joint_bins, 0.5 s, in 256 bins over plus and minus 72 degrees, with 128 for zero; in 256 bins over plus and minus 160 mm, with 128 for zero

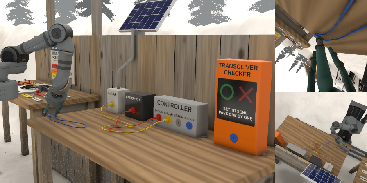R joints -29 86 60 130 34 52 -114, 375 87 47, 12 78 -62, -7 -61 -79, 60. Torso joints 793. Base. Camera -397 -1595 452, 63 76 -16, 77 -64 0

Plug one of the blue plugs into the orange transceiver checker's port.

127 128 129 128 130 127 127 53 128 128 128 128
